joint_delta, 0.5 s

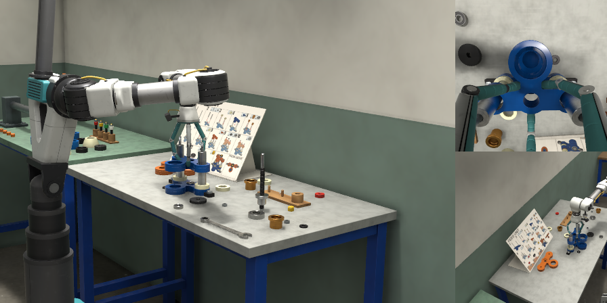R joints 105 44 -96 128 96 -87 23, 487 -110 102, 0 0 -100, 49 87 0, 49, tips 0 -25 198, 23 12 198, -36 21 199. Torso joints 280. Base. Camera -815 -2115 644, 58 79 -21, 81 -59 1

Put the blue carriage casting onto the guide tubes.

R462499464503440534506485t500522494i470486489m535477488 T502 B500500500
